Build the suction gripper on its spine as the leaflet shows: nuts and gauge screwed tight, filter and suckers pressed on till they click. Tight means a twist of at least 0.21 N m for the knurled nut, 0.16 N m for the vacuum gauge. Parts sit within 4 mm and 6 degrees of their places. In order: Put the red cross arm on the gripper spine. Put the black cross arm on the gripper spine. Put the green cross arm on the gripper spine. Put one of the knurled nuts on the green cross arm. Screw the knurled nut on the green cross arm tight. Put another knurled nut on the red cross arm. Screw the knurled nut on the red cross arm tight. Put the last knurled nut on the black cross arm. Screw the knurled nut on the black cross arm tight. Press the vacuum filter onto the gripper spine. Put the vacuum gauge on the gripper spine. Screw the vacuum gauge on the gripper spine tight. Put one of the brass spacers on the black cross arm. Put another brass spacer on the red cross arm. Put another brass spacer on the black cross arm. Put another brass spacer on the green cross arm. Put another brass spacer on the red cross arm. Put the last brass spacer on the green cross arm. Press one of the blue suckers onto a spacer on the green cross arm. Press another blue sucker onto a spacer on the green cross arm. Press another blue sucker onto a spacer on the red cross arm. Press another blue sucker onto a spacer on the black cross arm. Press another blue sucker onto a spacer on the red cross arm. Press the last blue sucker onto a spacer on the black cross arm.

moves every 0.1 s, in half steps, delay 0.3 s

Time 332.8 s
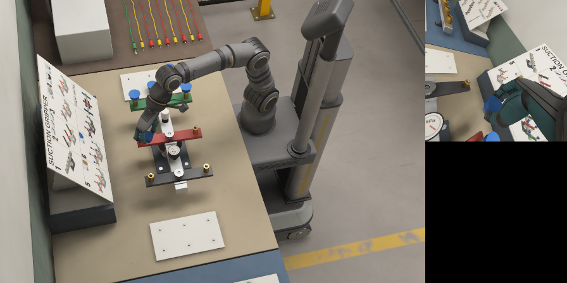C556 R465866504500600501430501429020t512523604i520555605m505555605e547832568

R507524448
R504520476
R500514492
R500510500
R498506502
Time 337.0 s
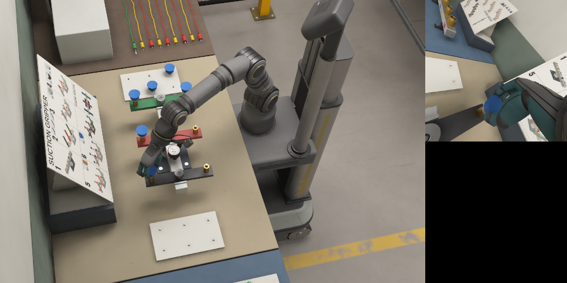C556 R468880484497600497430496429023t512521604i520557605m505557604e543835560

hold
R498496502t501512497i499493498m500494498
R498498502t500501500i500500501m499500500
Rt500499500i500501500m500501500
Rt500499500i500502500m500502500
Rt500499500m500502500
Rt500498500i500503500m500503500
Rt500492500i500509500m500508500
Rt500492500i500509499m500508500
Rm500506500
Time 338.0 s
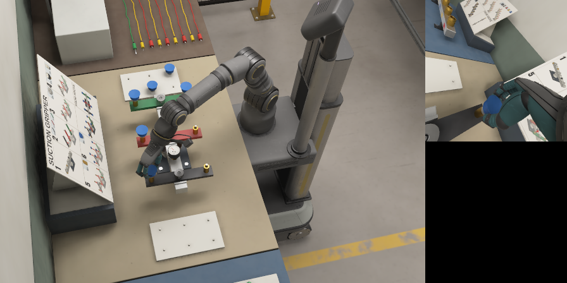C556 R468879484497600497430496429029t512518604i521559606m505559605e543835560

hold
Rm500502500
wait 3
R500498502
R500482502500498500500
R500464502500494500500
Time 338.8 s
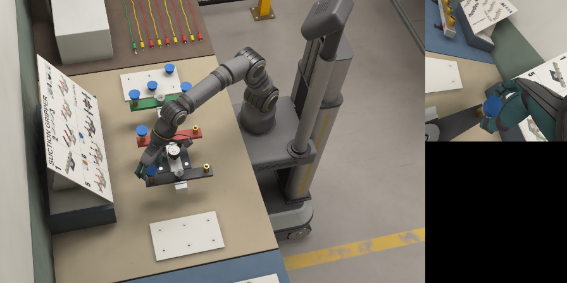C556 R468880484497600497430496429046t512510604i521568605m505569605e543835560

R498448510500490500500
R498442522500484500500t500499500i499502500m500501500
R499450558500478498500t500498500m500502500
R500464594502470498500
R500480624502466498500
R500490636502462500500
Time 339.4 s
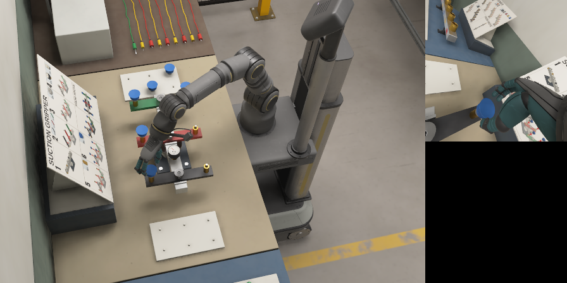C556 R468872486497600497433496425047t512510604i520569605m505569605e543835561

R502498642500462498500
R501502644502460498500
R499508644502462498500
R496512642502462498500
R494518642502462498500
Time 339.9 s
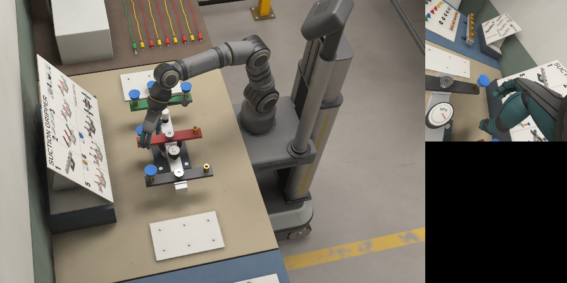C556 R469868513499600497456497410050t512508604i520570605m505571605e549832573

R492520642502460498500
R488526642502460498500
R486530640504462498500
R484534640504462500500e442518505
R482536638504462500500
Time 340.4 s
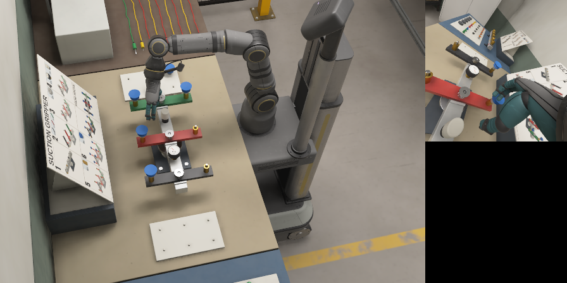C556 R468871543500600498484498401050t512508604i520570605m505571605e546832576

R482542636502470500500
R482546634
R482552632502494498500
R482558628
R484570606
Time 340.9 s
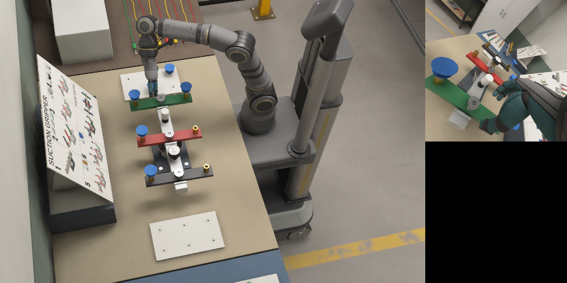C556 R465877570499600499509500400050t512508604i520570605m505571605e536835578

R489582578
R495584544
R498578520
R498558506
R498534500
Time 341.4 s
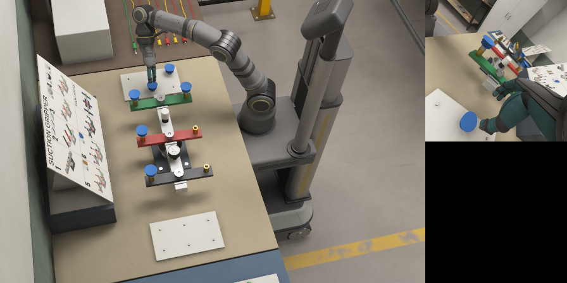C556 R461891595500600500512500401050t512508604i520570605m505571605e525842585

R500516500
R500508500
R500504500
hold
hold
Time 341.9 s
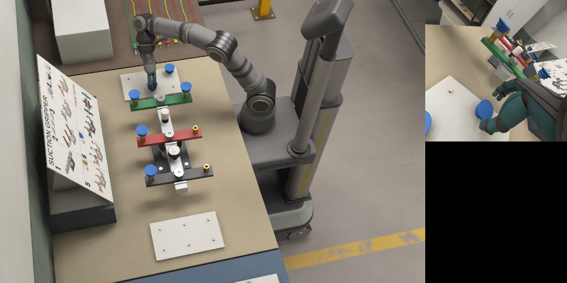C556 R461903597500600500511500401050t512508604i520570605m505571605e522843586

hold
hold
hold
R500500498
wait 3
R500514500
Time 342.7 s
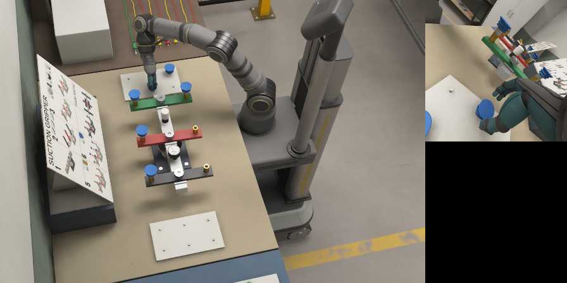C556 R461903597500600500511500401050t512508604i520570605m505571605e522843586

R498530498t500504500i500497500m500498500
R498540498t500506500i500494500m500495500
R500538500
R500526500t500505500i500495500m500495500
Rt500504500i500496500m500495500
Rt500504500i500496500m501495500
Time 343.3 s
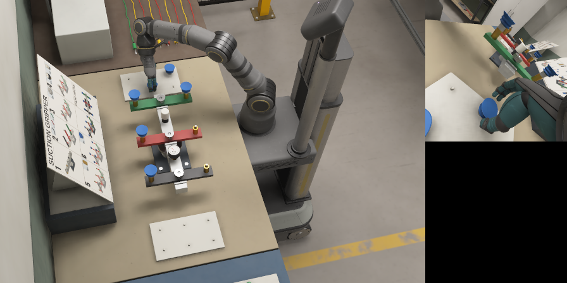C556 R461908597500600500511500401043t512512604i520566605m505568605e521844586

Rt500504500i500496500m501496500
Rt500504500i500496500m500496500
Rt500504500i500496500m500495500
Rt500504500i500496500
Rt500499500i500501500m500498500
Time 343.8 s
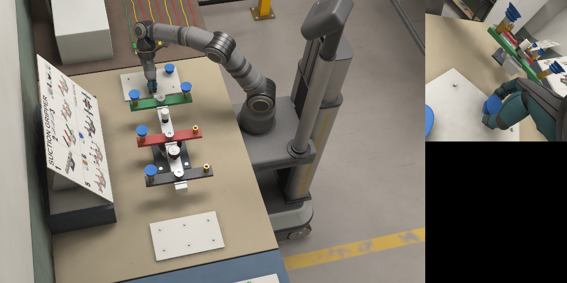C556 R461910597500600500511500401030t513518604i520560605m506561605e521844586

Rt501507499i500498500m500498499
R500496500t501515497i499494499m499494498
R500478500t502521494i499491498m499491497
R500456500500498500500i499491497
R500424498500494500500t501519494i499489497m500489496
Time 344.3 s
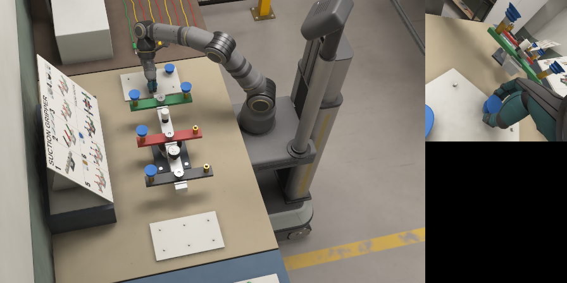C556 R461910597500600500511500401026t513520604i520558605m506558605e521844586

R504400492500490500500i499489497
R519392468500484500500
R537398441500480500500
R553414415498474500500
R562428399498474500500
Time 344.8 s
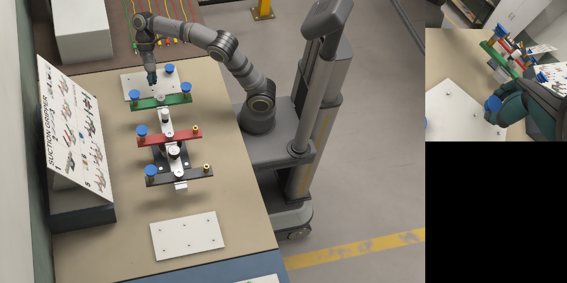C556 R462897596500600500515500401020t513523604i520556605m505556605e523843586

R566440393500472498500
R570446389500472498500
R570454387500472498500
R572458387498474498500
R574464385498474498500
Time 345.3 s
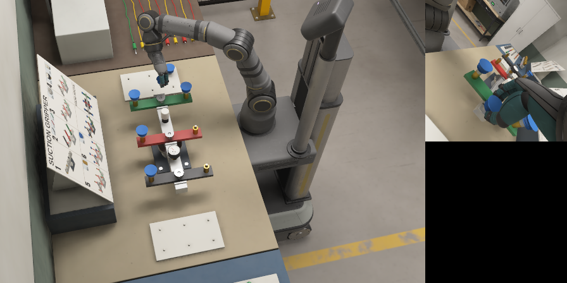C556 R473880577499600501533501406020t512523604i520555605m505555605e536835580

R574468385498472498500
R576472383500472500500
R574478385500472500500
R570486395500476500500
R558498413498480498500
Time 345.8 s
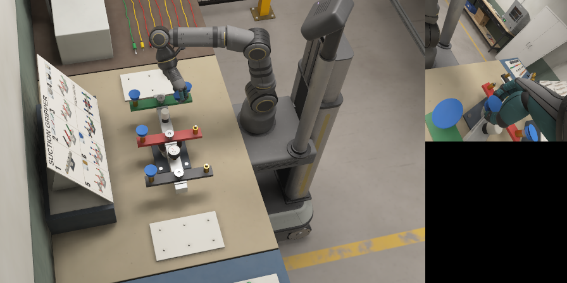C556 R489871552500600500552500414019t512523604i520555605m505555605e550831578

R539516441498486498500
R519528470498490498500
R506530490
R500522498
R498512500
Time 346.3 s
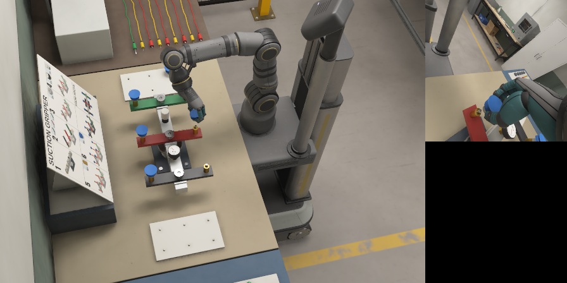C556 R502871533500600501564501423019t512523604i520555605m505555605e556830577

R498506502
R498504502
hold
hold
hold
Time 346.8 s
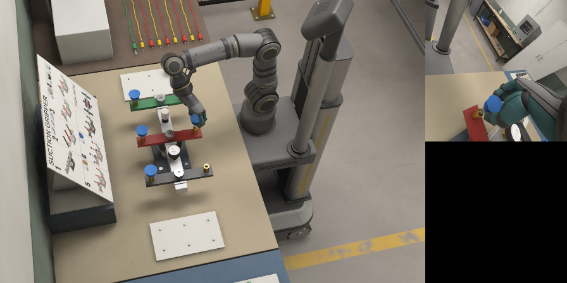C556 R503875532500600500566500424022t512522604i520556605m505556605e556830577

hold
R498502502
R498506502498500498500
R498510502498500496500
R498510502498500496500
R498512502
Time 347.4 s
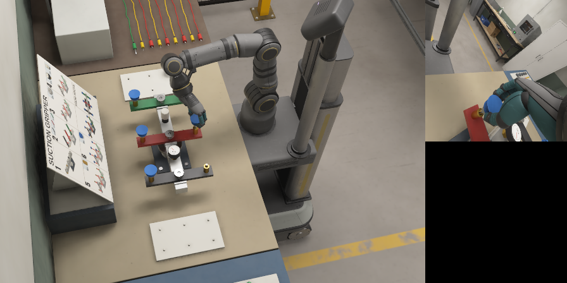C556 R503875532500600500566500424023t512521604i520557605m505557605e556830577

R498512500t503521494
R498512500
R498512500
R498510502
R500510502
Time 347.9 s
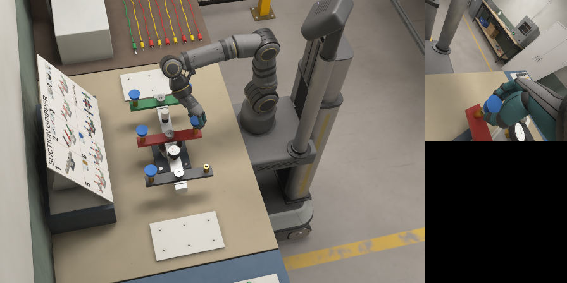C556 R503878532502600499565498424024t512521604i520557605m505557605e555830577

hold
hold
hold
R498506500t503523493
R498512500t503524492i498488497m500489496
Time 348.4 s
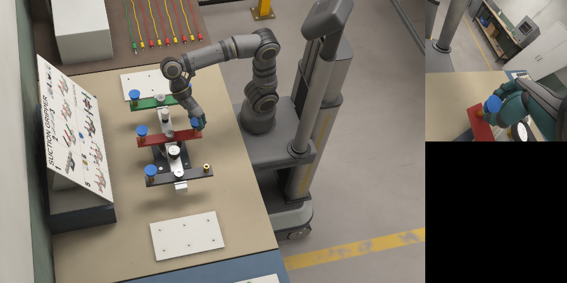C556 R503880532502600499566498424024t513521604i520557605m505557605e555830577

R498516500
R498520500
R498522500
hold
R498514502
R498504502
R498498502
